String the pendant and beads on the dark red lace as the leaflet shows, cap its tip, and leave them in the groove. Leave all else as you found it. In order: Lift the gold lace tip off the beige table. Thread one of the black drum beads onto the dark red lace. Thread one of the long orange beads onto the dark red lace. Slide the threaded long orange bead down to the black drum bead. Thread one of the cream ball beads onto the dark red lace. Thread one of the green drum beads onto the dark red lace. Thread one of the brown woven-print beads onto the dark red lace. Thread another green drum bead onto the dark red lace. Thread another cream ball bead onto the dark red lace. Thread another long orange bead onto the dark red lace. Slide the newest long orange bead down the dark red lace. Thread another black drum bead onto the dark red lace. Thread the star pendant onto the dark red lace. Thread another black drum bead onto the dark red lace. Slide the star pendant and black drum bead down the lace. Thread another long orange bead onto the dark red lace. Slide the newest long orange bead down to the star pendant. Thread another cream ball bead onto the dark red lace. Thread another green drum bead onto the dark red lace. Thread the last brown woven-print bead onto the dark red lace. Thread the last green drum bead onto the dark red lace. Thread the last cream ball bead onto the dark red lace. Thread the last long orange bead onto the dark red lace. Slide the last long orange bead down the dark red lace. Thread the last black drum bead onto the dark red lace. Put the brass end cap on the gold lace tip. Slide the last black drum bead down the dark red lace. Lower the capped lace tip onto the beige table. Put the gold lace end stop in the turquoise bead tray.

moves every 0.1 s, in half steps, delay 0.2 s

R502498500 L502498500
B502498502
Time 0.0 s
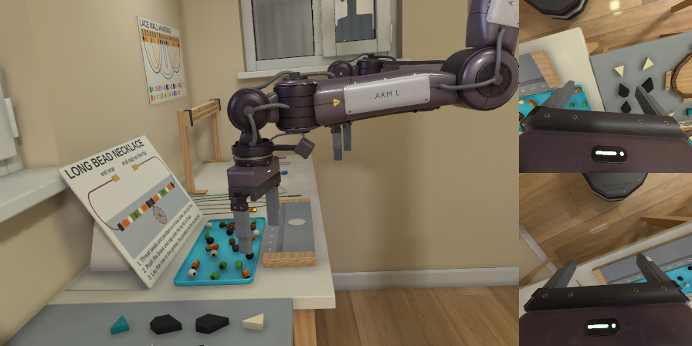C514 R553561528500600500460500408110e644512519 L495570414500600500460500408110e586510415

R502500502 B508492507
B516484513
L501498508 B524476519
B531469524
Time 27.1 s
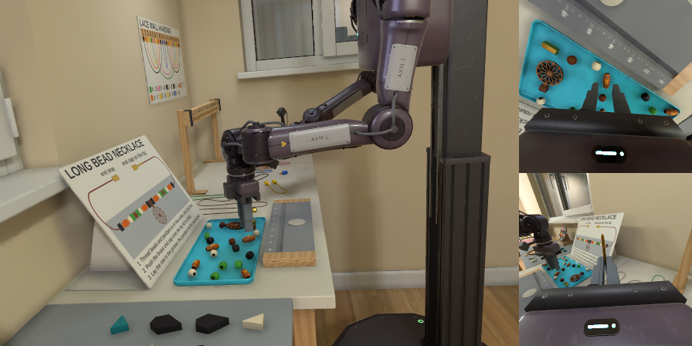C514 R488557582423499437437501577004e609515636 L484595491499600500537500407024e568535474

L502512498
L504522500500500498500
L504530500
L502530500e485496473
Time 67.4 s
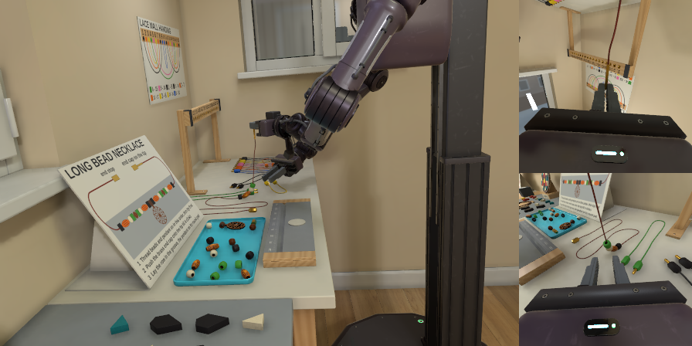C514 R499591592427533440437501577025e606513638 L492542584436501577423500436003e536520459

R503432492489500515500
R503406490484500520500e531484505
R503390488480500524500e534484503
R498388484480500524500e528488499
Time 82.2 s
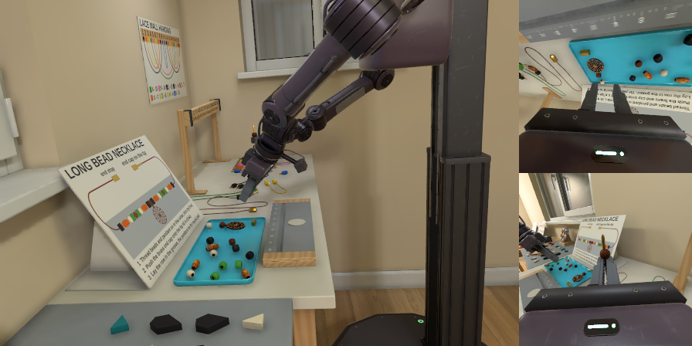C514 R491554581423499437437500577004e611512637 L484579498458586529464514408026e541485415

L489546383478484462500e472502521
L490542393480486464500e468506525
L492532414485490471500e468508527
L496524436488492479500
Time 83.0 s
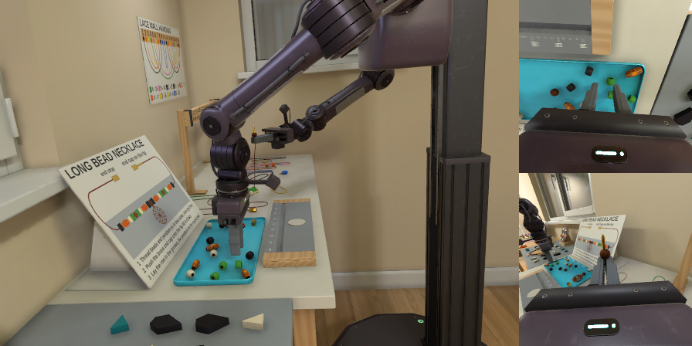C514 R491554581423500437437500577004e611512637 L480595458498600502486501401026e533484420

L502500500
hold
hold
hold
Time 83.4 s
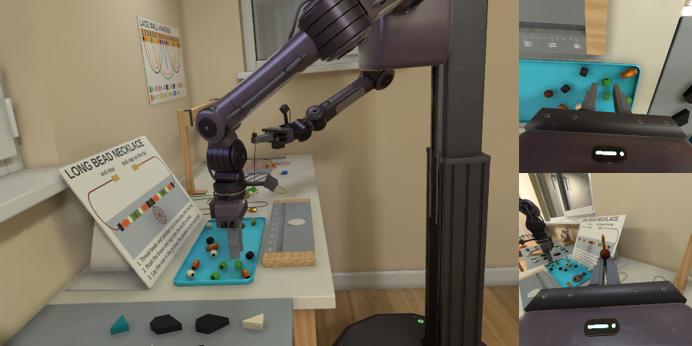C514 R491554581423499437437500577004e611512637 L480596456500600500486500401026e532485422

hold
L500500502
hold
L502498502
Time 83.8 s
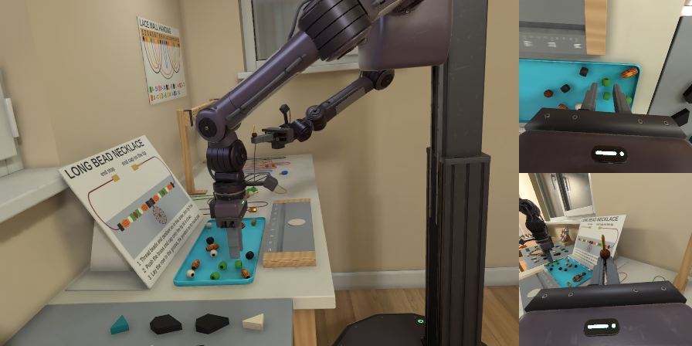C514 R491554581423500437437500577004e611512637 L480596456500600500486500401026e532485422

hold
hold
hold
hold
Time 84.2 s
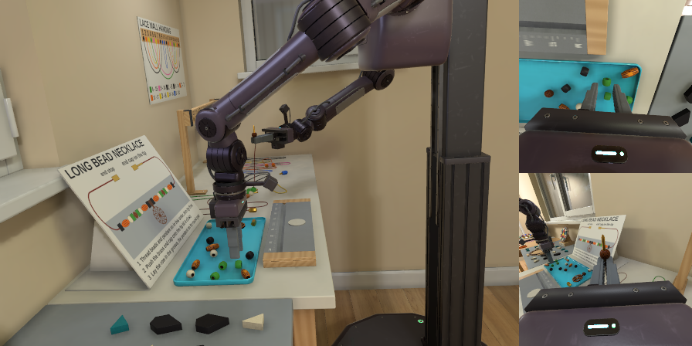C514 R491554581423499437437500577004e611512637 L480596457500600500486500401026e532485422

hold
L504506500
L504516500500498500500
L504526500
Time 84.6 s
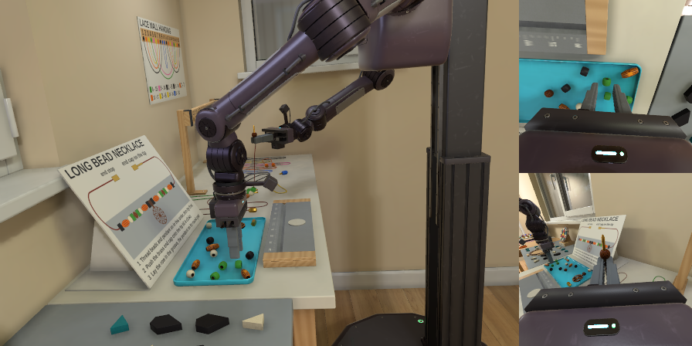C514 R491554581423499437437500577004e611512637 L480596457500600500486500401026e532485422

L502530500
L502526500
L502518500
L502508500
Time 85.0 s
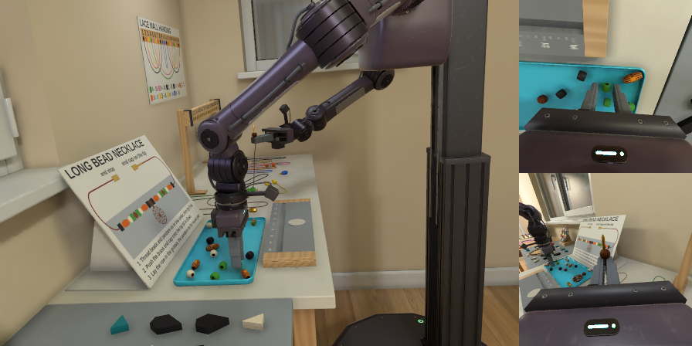C514 R491554581423500437437500577004e611512637 L480602456500600500487500401026e531488424

L504502500500500500483
hold
hold
hold
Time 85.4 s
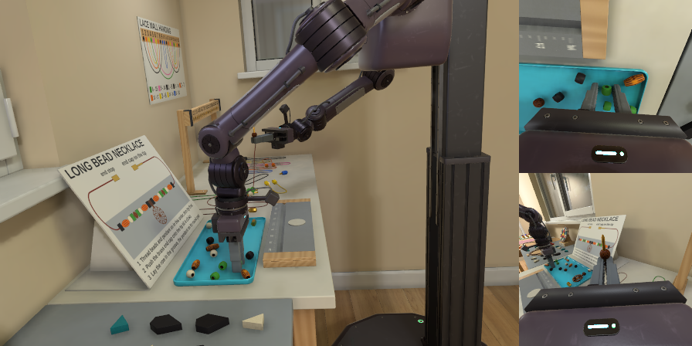C514 R491554581423499437437500577004e611512637 L480604456500600500487500401026e531489425

hold
hold
L502496500
L502488500
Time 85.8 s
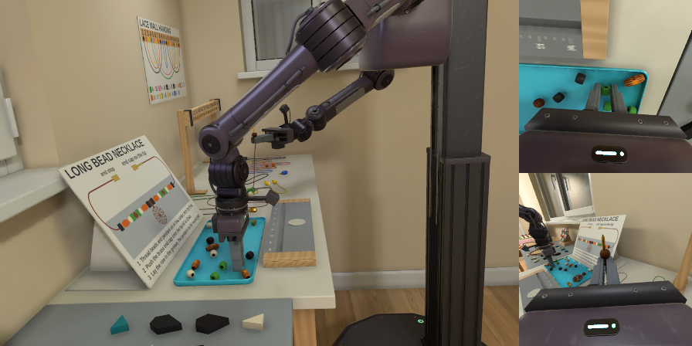C514 R491554581423500437437500577004e611512637 L480604456500600500487500401017e531489425

L500476502500500502500
L501460514503502506500
L505448534505504510500
L508448564510508519500e518476474
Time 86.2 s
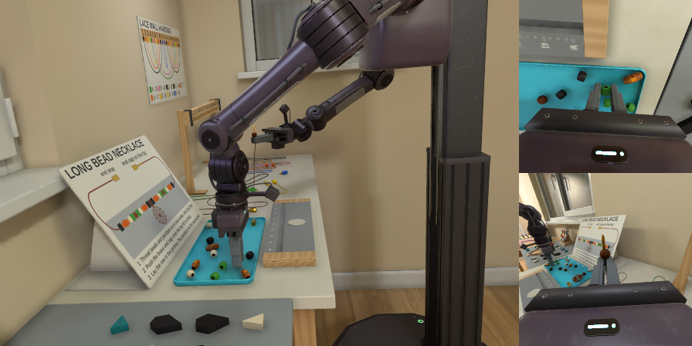C514 R491554581423499437437500577004e611512637 L480600457499600501487500401017e531488424

L511452591517512529500
L513450609519514534500
L513446615520516536500
L514446619522516538500
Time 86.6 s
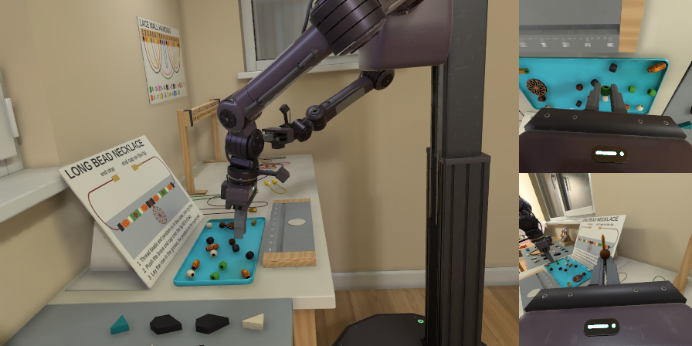C514 R491554581423499437437500577004e611512637 L482589473482598510479507402017e536483417

L514446619522516538500e510504495
L513444617522516538500
L516442619522516538500
L518444619522516538500
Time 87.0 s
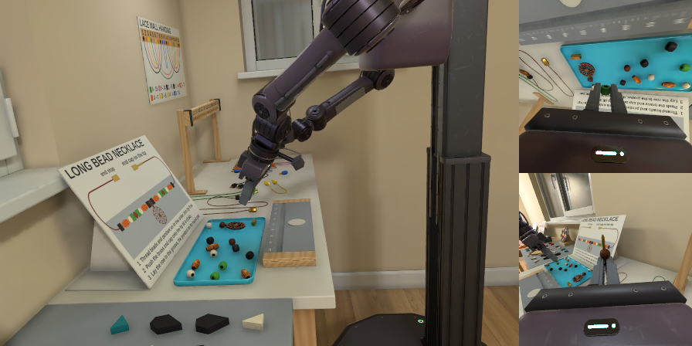C514 R491554581423499437437500577004e611512637 L485577500458586529464514408017e540484415

L515442617522516538500e485536528
L517442617522516538500e474540541
L517442617520516538500e471550553
L519442617520514538500e472556565
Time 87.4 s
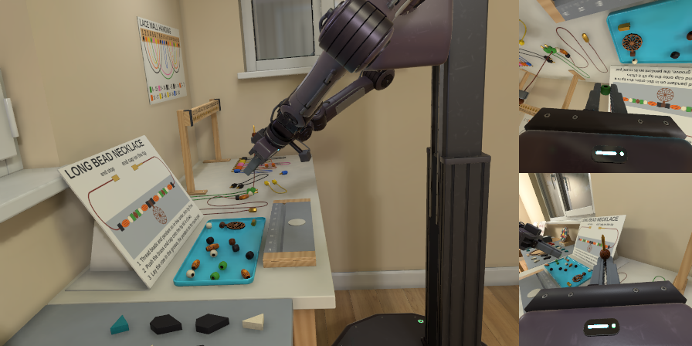C514 R491554581423499437437500577004e611512637 L488564526441565548449516415017e539490418

L519440617522514538500e473558575
L519440617522516540500e474556583
L521440616520516538500e476550589
L521442609520514536500e482542588
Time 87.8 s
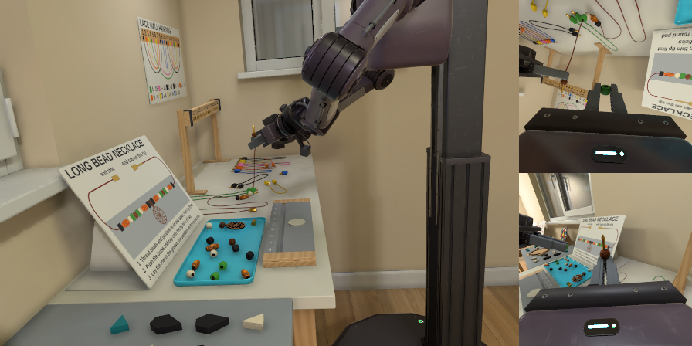C514 R491555581423499437437500577004e611512637 L492551552433539563436512424017e533501432

L514450599519514534500e486534584
L500466582517512529500e489522571
L486482562512510521500e489512555
L482494538507506513500e494504537
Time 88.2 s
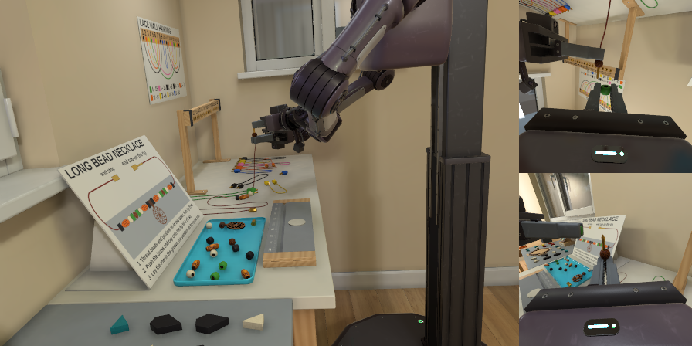C514 R491555581423499437437500577004e611513637 L495540576434510574426504433017e529511451

L486498519505504508500
L495498507502502504500
hold
hold
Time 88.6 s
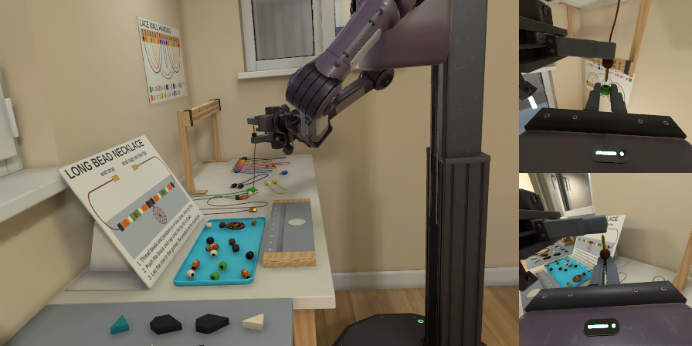C514 R491555581423499437437500577004e611512637 L491538584436500577423500436017e527513460

hold
hold
L500500496
L501500494
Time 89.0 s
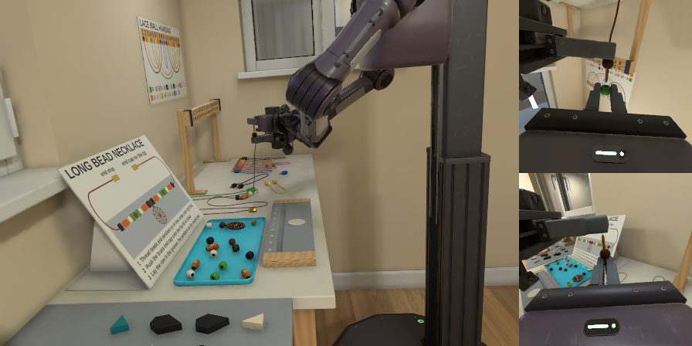C514 R491554581423499437437500577004e611512637 L491538584436500577423500436017e527513461

hold
hold
hold
hold
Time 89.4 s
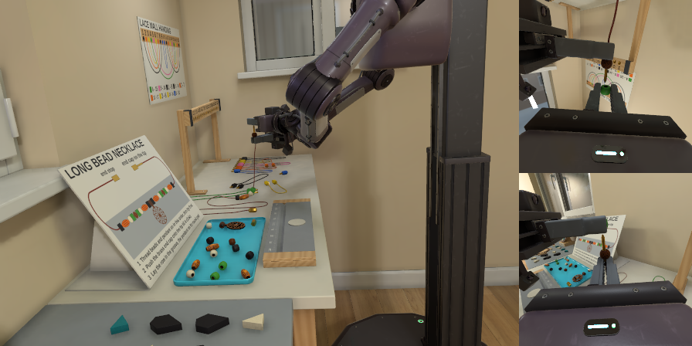C514 R491554581423499437437500577004e611512637 L491539584436500577423500436017e527513460

hold
hold
L502504500
L504510502
